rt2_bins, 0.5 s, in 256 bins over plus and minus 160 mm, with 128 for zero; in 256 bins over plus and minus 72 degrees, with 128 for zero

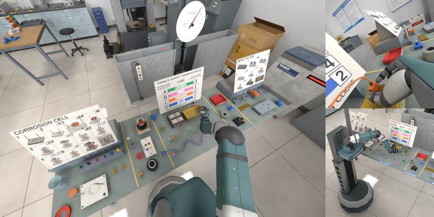R 504 606 62, 0 93 -36, 100 0 1, 15, tips 16 26 124, 17 67 125, 7 45 63. Base. Head 65 55. Camera -29 239 848, 24 52 -82, 91 -42 0

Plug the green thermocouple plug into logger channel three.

0 128 86 158 128 128 123 213 127 127 128 127 128 128 128 128 133 128 128 128 128 128
